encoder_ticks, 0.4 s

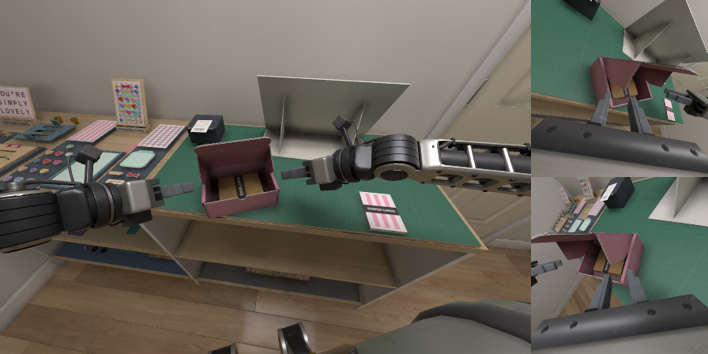R joints 67 78 -80 137 56 -33 54, 409 -153 132, 58 58 -58, 44 -81 -37, 28. L joints 105 65 -122 137 33 -25 93, 410 99 140, 55 -64 -53, -42 -76 49, 31. Torso joints 418. Base. Head -14 45. Camera 119 -19 433, 69 -17 -71, -24 -97 0
2805,2937,1140,3608,2685,1676,2660,28,3246,2793,660,3604,2425,1768,3101,31,418,0,0,2048,1893,2560

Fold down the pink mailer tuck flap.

2840,2909,1143,3552,2852,1631,2580,25,3362,2773,550,3539,2685,1928,3050,34,418,0,0,2048,1894,2560
